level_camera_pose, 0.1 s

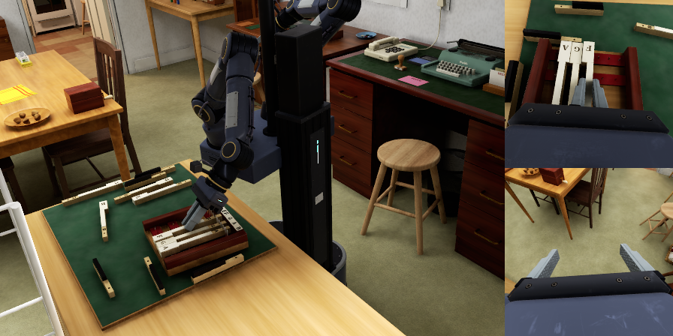R -16 597 2203, -68 59 44, 49 -9 87, 110. L -235 780 1145, -64 70 -31, -44 0 90, 11. Base. Camera 844, -4 48 88, 100 9 0
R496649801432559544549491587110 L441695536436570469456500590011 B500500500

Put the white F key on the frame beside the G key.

L441696536436570469456500590000
